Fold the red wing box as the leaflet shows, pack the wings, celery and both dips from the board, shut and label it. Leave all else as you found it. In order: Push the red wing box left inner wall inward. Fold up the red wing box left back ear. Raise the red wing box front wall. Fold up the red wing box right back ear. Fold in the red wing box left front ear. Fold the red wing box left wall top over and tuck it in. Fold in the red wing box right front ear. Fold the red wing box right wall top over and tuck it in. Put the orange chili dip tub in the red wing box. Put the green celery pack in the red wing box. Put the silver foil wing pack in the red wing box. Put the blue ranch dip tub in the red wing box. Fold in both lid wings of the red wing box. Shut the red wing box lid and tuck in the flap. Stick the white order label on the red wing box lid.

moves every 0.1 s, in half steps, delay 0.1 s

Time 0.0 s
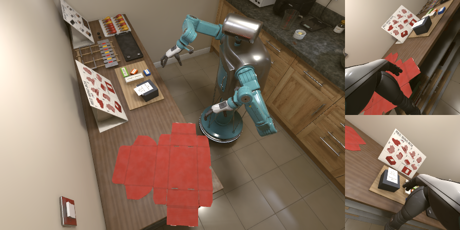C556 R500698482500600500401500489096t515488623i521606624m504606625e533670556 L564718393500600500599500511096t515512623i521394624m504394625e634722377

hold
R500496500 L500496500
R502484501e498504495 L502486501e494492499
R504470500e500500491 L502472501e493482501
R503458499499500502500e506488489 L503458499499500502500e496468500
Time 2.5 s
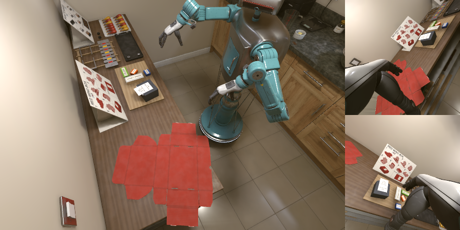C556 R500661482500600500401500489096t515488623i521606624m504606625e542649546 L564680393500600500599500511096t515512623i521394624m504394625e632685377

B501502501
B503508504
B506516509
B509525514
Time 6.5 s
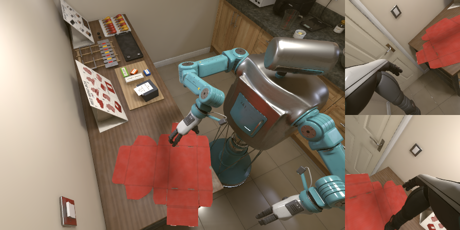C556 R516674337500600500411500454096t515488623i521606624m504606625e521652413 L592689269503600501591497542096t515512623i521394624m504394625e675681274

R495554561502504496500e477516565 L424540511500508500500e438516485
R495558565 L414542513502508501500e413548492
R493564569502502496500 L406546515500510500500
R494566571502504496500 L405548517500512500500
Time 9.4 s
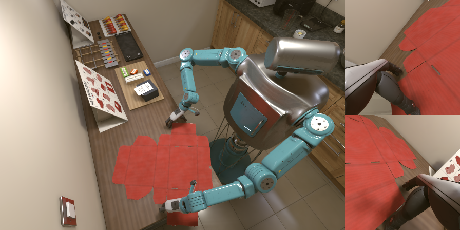C556 R509749400508600503407509464096t515488623i521606624m504606625e526684480 L505749278509600501599491511096t515512623i521394624m504394625e592691300

hold
L501506498
hold
R501506498502500496500
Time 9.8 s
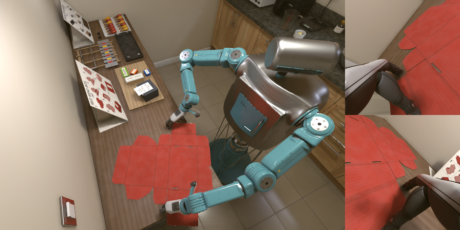C556 R509750399507600502407507464096t515488623i521606624m503606625e526684479 L505750278508600501599492511096t515512623i521394624m505394625e592691300

Rm501501501
Lm499499500
R503506499m502501501 L504504497
R512506499 L513504498
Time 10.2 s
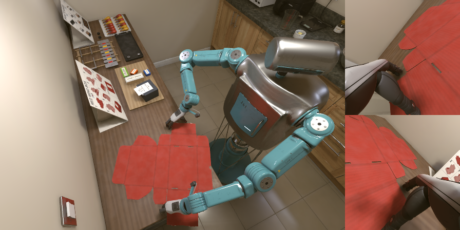C556 R509750399506600503407507464096t515488623i521606624m503606625e526685479 L505750278508600501599492511096t515512623i521394624m504394625e592691300

R515506501500498496500 L526504498e535520473
R496506507500492496500m502500500 L546504502501498498500
R475506514502484496500m502497501 L563504509501496498500m500501501
R460506515502480496500m502498501 L572504514501496498500m500502501
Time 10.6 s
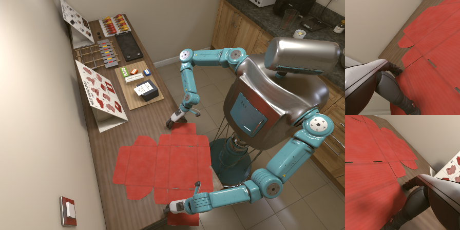C556 R509750400507600503408507461096t515488623i521606624m505606625e526684480 L511750278508600501599492512096t515512623i521394624m504392625e599695295

R455506517502482496500 L573504516501496498500
R454506514500482496500m499503500 L573504521502496496500m500503501
R456506510501482498500 L572504522502496496500m500503501
R458506507501482498500m498505500 L570504526502496496500m500504501
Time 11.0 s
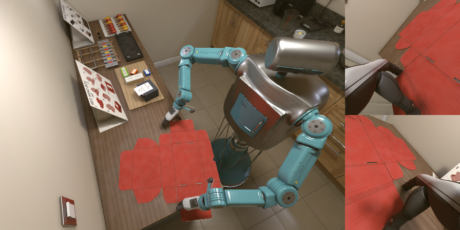C556 R500750402506600504415507448096t515488623i521606624m506604626e527681483 L526750282507600501599493515096t515512623i521394624m504392625e617704288

R460506506502482496500m498505500 L569504528502496496500m501504501
R466506504502484496500m498505499 L561504526502496496500
R471508503501488498500m498504499 L551504523
R478506502501490498500m498504499 L540504519500498496500m500504500
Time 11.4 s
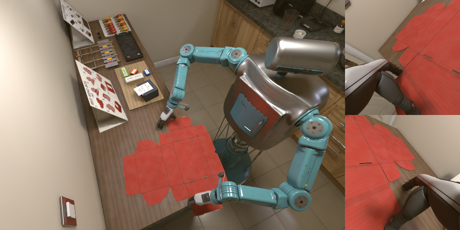C556 R493750403506600505422508438096t515488623i521606624m505606625e526679484 L539750287507600501598493518096t515512623i521394624m504393626e630707285

R486506501 L529504513
R491504500501496498500 L516504508
L507504504
hold
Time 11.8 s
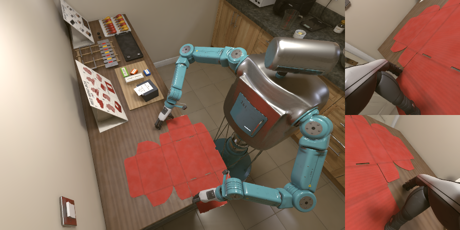C556 R490750403505600505425507434096t515488623i521606624m503608625e526678483 L544750290508600501598492518096t515512623i521394624m504394625e636708284

R499504502m499501501 Lm501502501
Rm500501501 L502504501501500498500 B498500500
B489500500
Li500501500 B475500500
Rm500497501 L507504504 B465500500
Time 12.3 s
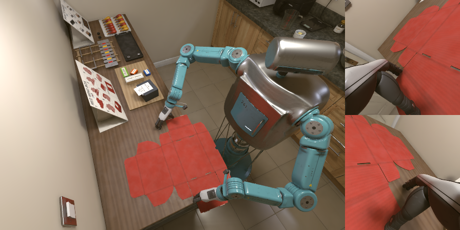C556 R492750404505600505425507434096t515488623i521606624m503612625e527678484 L546750291507600501598493518096t515512623i521394624m504393625e638708285

Rm501493501 B466500499
Rm501493501 B477500499
Rm501495501
Li500499500m500501500
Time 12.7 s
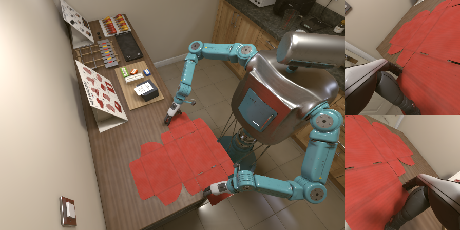C556 R504750411505600505425507435096t515488623i521606624m504608625e539678491 L558750298508600501598492518096t515512623i521395624m505394626e649708292

hold
hold
Rm500501500 Lm499497500
Lm499496499
Rm500502500 Lm499495499
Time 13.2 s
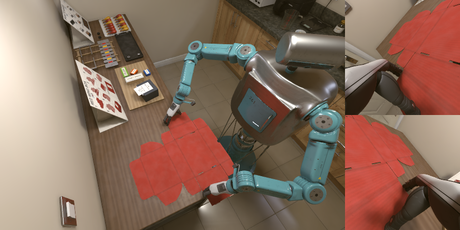C556 R503750410505600505425507435096t515488623i521606624m504604626e539678491 L557750297508600501598492518096t515512623i521394624m505397626e649708291

hold
Rm500503499 Lm499496500
Lm499496500
R499496497500500500500m500503499 L496498498500500500500t500498501i500502501m499502501
R504466488500496500500m500503500 L487468495501504503500t500493501i500508501m500509500
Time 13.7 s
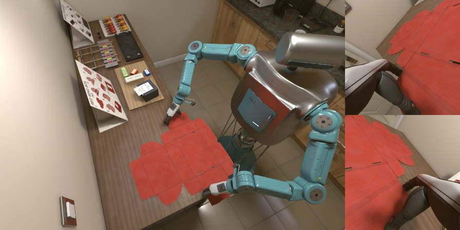C556 R503750410505600505425507435096t515488623i521606624m504605625e539678491 L558750297508600501598492518096t515512623i521394624m504394625e649708291

R510436476500492500500m500501500 L473438490501510507500t500488501i500512501m500512500
R530444452497484501500 L468446492500522518500t500487501i500510500m500512500
R550474432497476501500m500499500 L470478497499534527500i500506498m500512500
R559492418497472501500 L471498498501540532500t500495499i500508499m500512500
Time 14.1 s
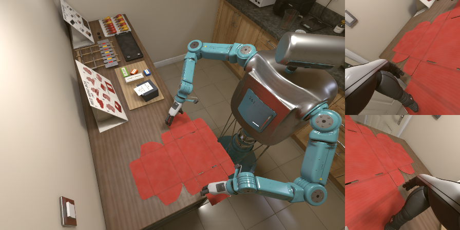C556 R507740403504600504430506428096t515488623i521606624m504607625e538676490 L552741296499600500600501506076t515499626i521408626m504407625e647705290

R560496417497472501500e478512448 L471504496501542532500t500497498i500512500m500512500
R562498418497472501500e480514444 L471504496501540532500t500492499i500513500m500506500
R561500419497472501500e482514440 L470502497501540532500t500490500i500505500m500505500
R561500419496470503500e484514437 L470502497498540533500t500495500m500501500
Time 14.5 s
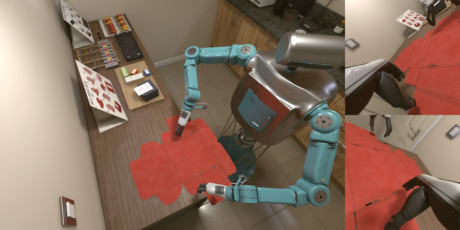C556 R521740385503600503447504415096t515488623i521606624m504607625e534679479 L545741295476597505594524477056t515492624i521421625m504420625e650705289

R561498419496470503500 L469502495498540533500t500495500i500505500m500504500
R561498419497472501500 L469504495500540534500t499500500i500502500m500502500
R560502421497474501500 L469504495500542534500t500499500m500501500
R554518438497478501500 L471510496499540531500t501489499i500506499m500504499
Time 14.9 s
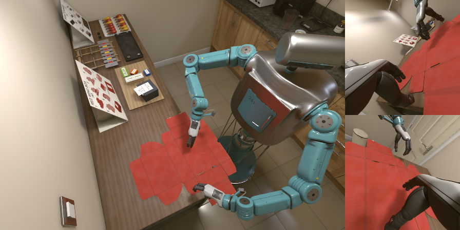C556 R534739368501600502466502406096t515488623i521606624m504607625e531682464 L537742295456589515575545451049t515487624i521423625m504423625e644707292

R542536459497484501500 L470516497498536529500t500499500i500501500m500501500
R528544481498490499500 L481526501499522520500t500497500i500501500m500501500
R515544497 L493530501498510508500t499502500i500497500m500498500
R507538504 L501522498i500498500
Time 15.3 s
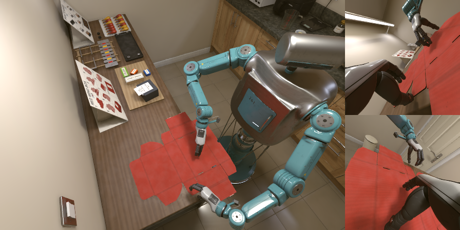C556 R542747360500600501476501403096t515488623i521606624m504607625e532687455 L532746295446580525554556437043t515483624i521425625m504425625e630707298

R504532502499500502500 Lt500501500m500499500
R502518501495500509500e505510503
R504512505493502517500m500501501
R504508505492500519500
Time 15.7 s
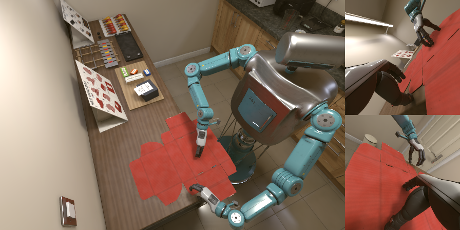C556 R543751360496600497476496403096t515487623i521606624m504606625e534691455 L532747295446580525553556437045t515483624i521423625m504423625e628706299

R504508505491500520500 L500502500
R503508506491500520500 L498502504
R503508506491500518500 L496502507
Rt501501501 L490502519
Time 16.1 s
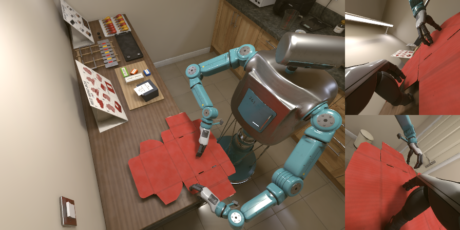C556 R543751361481598491478487403096t514487623i521606624m504607625e536695457 L532747295446580525553556437045t515483624i521423625m504423625e628706299

R498508504498500504500 L482502534
L480500537
Rt502502501 L483500532
R495512502506502489500 L490500519
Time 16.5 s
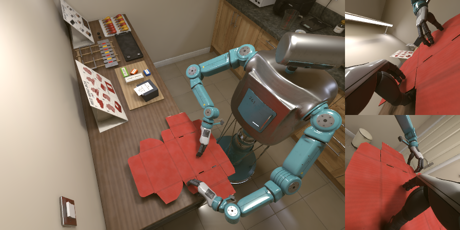C556 R543751361479597490478485404096t514487623i521606624m504607625e536696458 L529747301446580525554556436045t515483624i521423625m504423625e628708301

R491516500510502478500 L494498511
R489520499513500471500 L493486512
R491524500513500471500t503503501 L491470518t502498500
R494524503509500480500t503504502 L487460525t502497500
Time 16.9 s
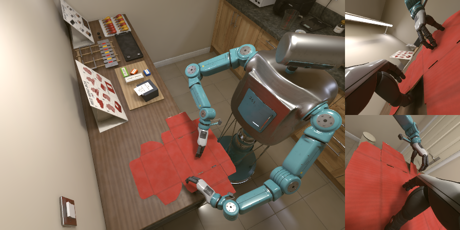C556 R543751360494600497477496403096t515486622i521606624m504605625e534693456 L527745304446580525553556436047t514485624i521423625m504423625e628709301

L483460532t502497500
R500524504t502504501 L479466539t502497500
Rm500502501 L476472544
Rt501505502 L474482549e489500508
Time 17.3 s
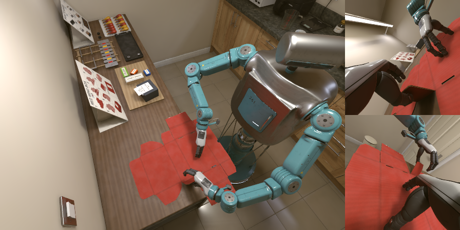C556 R542751360499600497477497403096t516486622i521606624m504605624e534691455 L524737312446580525554556436046t515484624i521423625m504423625e628709301

Rt501506502m500502502 L473494551e484500512
L474510549e482506520
Rt501506502 L475522548e481508526
Rt501506502m500503501 L476534541e482510529
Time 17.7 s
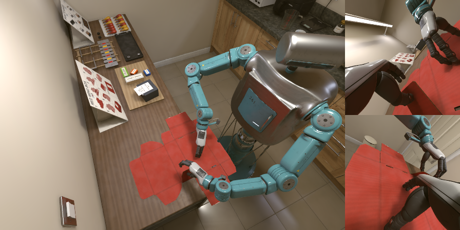C556 R543751360498600497477496403096t515486622i521606624m504605625e534691455 L519737323446580525554556436045t516483624i521423625m504423625e625709304

Rt501507502 L480542533
L488532518
L494514506
Rm500503501
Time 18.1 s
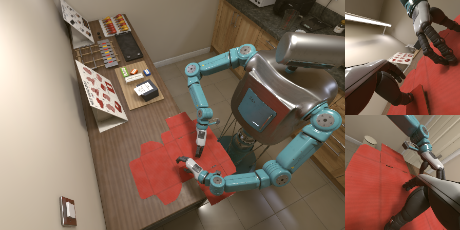C556 R543751360499600497477496403096t515487623i521606624m504606625e534691456 L515743329446580525553556436044t516482624i521423625m504423625e622711309

Rt501507502
hold
Lt500501500
L497502496
Rm501504501 L496504495
Rt501508502 L496504495t499501500
Lt499502500
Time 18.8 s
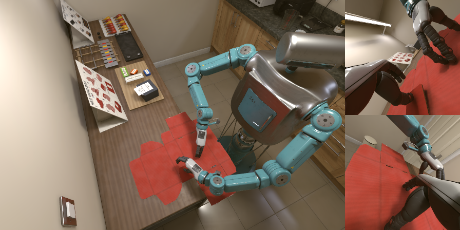C556 R543751360498600497477496403096t515487623i521606624m504606625e534691456 L515743329446580525553556436044t516482624i521423625m504423625e621711310

hold
Lt499502501
L502486496t499507500i500495500m500495500
Rt501508502 L512446495t500513500i500490500m500490500
Rt501509502m500504501 L530420500497500496500t500520499i500485500m500485500
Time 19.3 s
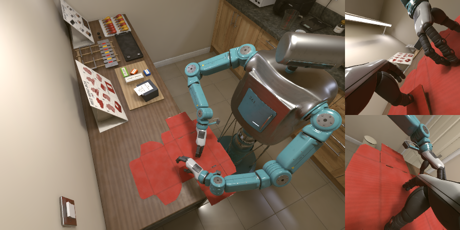C556 R543751360498600497476496403096t515487623i521606624m504606625e534691456 L516740329446580525553556436051t514486625i521421625m504420625e622711309

Rt501508502 L557426512494504490500t501519499i500483500m500483500
Rt501507501 L577450525491508484500t501514499i500484500m500483500
Rt501505501 L589472534488508480500t501510499i500489500m500486500
Rt501504500 L595486539487510477500i500494499
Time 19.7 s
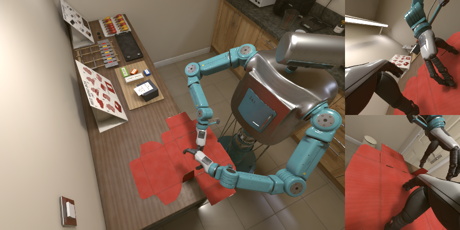C556 R543751360498600496476496403096t515488623i521606624m504606626e534691456 L529726332453586521556547432094t515508624i521399625m504399625e631708299

L596490542485510476500i500497499
L596492542484510478500
Rt501505501 L594498545483510482500
L589514550479510489500
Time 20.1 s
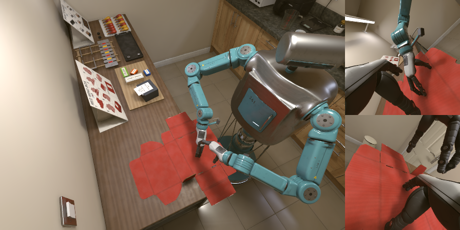C556 R543751360499600497477496403096t516489622i521606624m504606626e534691456 L551724342468594513557530424096t515512623i521395624m504394625e641705291

L581536557475510500500
R493514501508496498500 L574552562473510508500
R476488498508486498500m500505500e483462489 L570558564471512512500
R454470493508472498500t500503501e475440487 L565560564472512514500
